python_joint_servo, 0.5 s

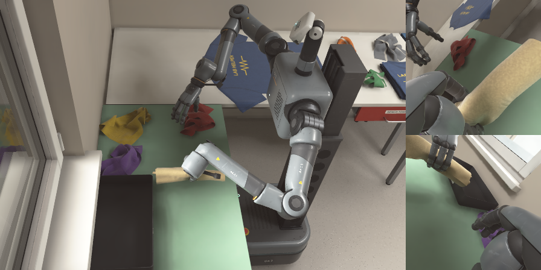R joints 65 84 -82 140 47 -33 44, 474 -79 924, 9 11 -99, 66 74 14, 96, tips 17 -13 122, 29 106 123, 6 107 124, -18 107 121. L joints 16 62 -11 117 98 -84 -62, 475 238 892, 11 -2 -99, 14 99 0, 5, tips 17 -36 121, 25 -58 123, 6 -56 124, -14 -63 121. Torso joints 609. Base. Camera 612 1204 2133, -11 -69 -72, -99 8 8
right.servo_j([1.135, 1.459, -1.425, 2.437, 0.823, -0.574, 0.766])
right.gripper.move(0.096)
right.move_thumb(0.017, -0.013, 0.122)
right.move_index(0.029, 0.106, 0.123)
right.move_middle(0.006, 0.107, 0.124)
right.move_ring(-0.018, 0.107, 0.121)
left.servo_j([0.276, 1.074, -0.185, 2.046, 1.714, -1.466, -1.082])
left.gripper.move(0.005)
left.move_thumb(0.017, -0.036, 0.121)
left.move_index(0.025, -0.058, 0.123)
left.move_middle(0.006, -0.056, 0.124)
left.move_ring(-0.014, -0.063, 0.121)
torso.move(0.609)
base.move(0.000, 0.000, 0.000)

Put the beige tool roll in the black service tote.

right.move_ring(-0.018, 0.108, 0.121)
left.servo_j([0.250, 1.088, -0.143, 2.018, 1.652, -1.381, -0.948])
left.gripper.move(0.000)
left.move_thumb(0.018, -0.045, 0.119)
left.move_index(0.024, -0.052, 0.122)
left.move_middle(0.006, -0.054, 0.123)
